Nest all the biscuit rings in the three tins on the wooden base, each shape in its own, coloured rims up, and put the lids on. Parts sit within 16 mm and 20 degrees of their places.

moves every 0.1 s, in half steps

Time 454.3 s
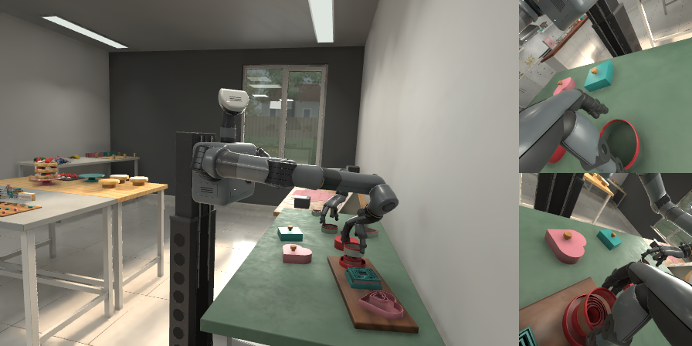C507 R591594509499600500464500593068t517504624i527588625m506589625r487541562e519528482 L596604623500600500581500559093t517509623i528402626m506398625r487460566e540549672

R498510502t500514500 L505512505
R500508500t500511500i500495500m500494499r500501497 L502518502
R500516500t500507501i500497501m500496500 L500524500
R498526500t501505500i500498500m500497500 L500526500
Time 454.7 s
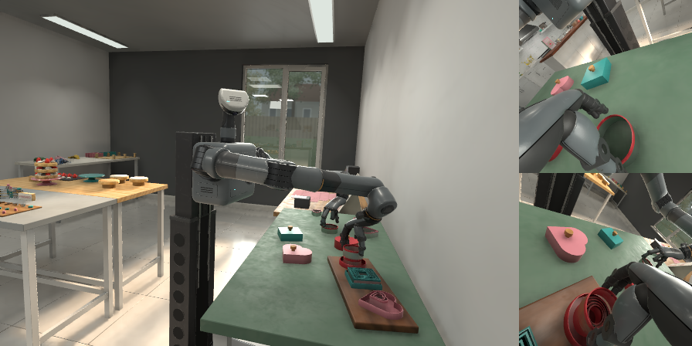C507 R591597509500600500464500593068t516504624i527588625m506589624r487542558e519530481 L597608624500600500581500559093t517509623i528402626m506398625r487460566e540551671

R498532500t501504500r500500501 L500522500
R500532500t501507500i500497500m500496500 L500516500
R500522500t500508501m500495500
R500512500t500507501m500496500r500500499
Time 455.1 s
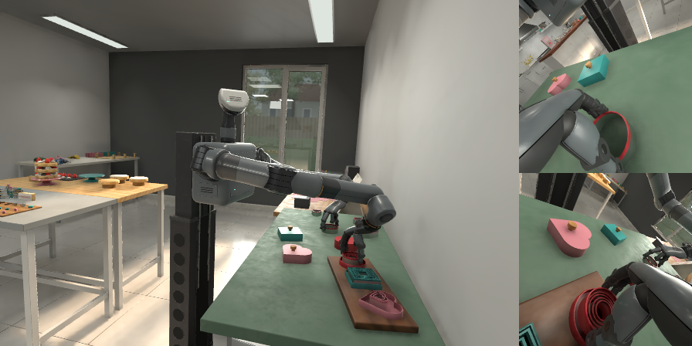C507 R591604509500600500464500593069t517503624i527588625m506589625r487542559e519533483 L597611624500600500581500559093t517509623i528402626m506398625r487460566e540552670

R500506500t500505500i500498500m500497500r500500499
Rt500507500i500497500m500496500r500500501
Rt500511500i500495500m500494499r500500501
Rr500500499
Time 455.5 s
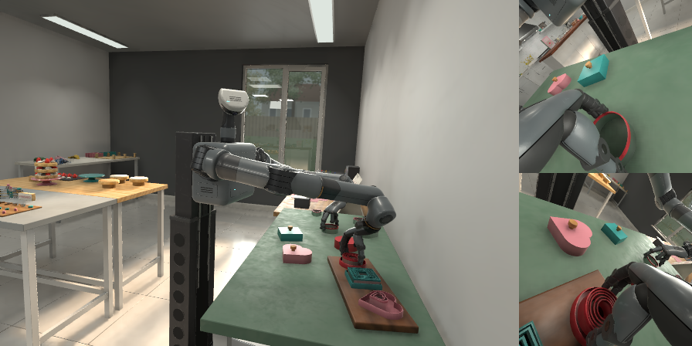C507 R591604509500600500464500593068t516504624i527588625m506589625r487542559e520534484 L597611624500600500581500559093t517509623i528402626m506398625r487460566e540552670

Rt500507500i500497500m500496499 Lt500495501i500498499m500502500
Rt500502500i500499500m500499500r500500499 Lt500493501i500501499m500504500
Rt500499500i500501500m500501500r500500501 Li500500499
Rt500499500i500502500m500502500 Lt500496500i500499499m500504500
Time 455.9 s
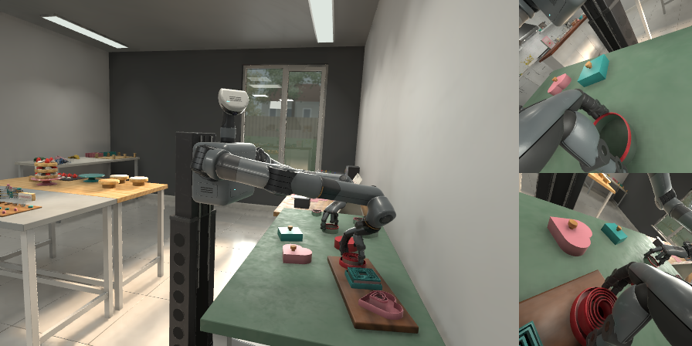C507 R591604509500600500464500593070t516502623i527588625m506589624r487542558e519534483 L597611624500600500581500559084t517504624i528405627m506401625r487460566e540552670

R500496500t500498500i500502500m500502500 Lt500502500i501493498m500504500
R500482500t500498500i500503500m500503500 Lm500504500
R499462496502504500500t501495500i501507500m500506500r500500501 Lt500496501i501495499m500501500
R495444475502516500500t501495500i501507500m500506500r500499504e477464457 Lt500486501i500501500m500503500r500500498
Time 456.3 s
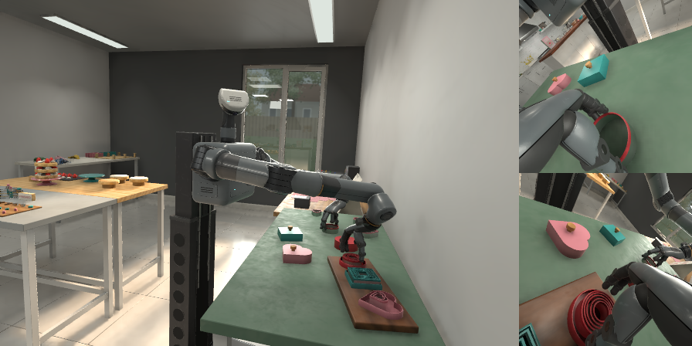C507 R591600509500600501465500594077t516499623i528593625m506593624r487542559e519532482 L597611624500600500581500559085t517504624i528401626m506405625r487460566e540552670

R491436446500532500500r500498506e466452437 L500496500t500478501i500506502m500507500r500500497
R487454416500548502500r500499505 L498480500t500480501i500508502m500510500
R484478393500558502500r500499504 L499458496t500483500i500508501m500513499r500500497
R481496385500562502500 L497432477r500500497e507470505
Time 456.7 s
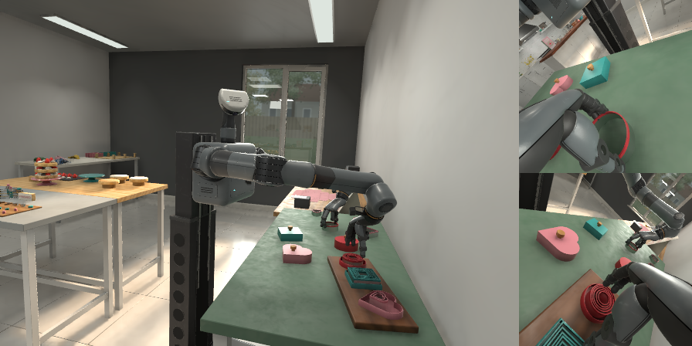C507 R589591493499600500498500600085t517496623i528597625m506597624r487540565e508524466 L597607624500600500581500559078t517498625i528404626m506404625r487460563e540551671

R483500387500562500500r500500502 L496416453t501483500i500506501e518456500
R483500387500562500500 L495436419r500500497e530470484
R483500387500560500500 L493468388500500500500
R483502385500560500500e442484466 L491490372
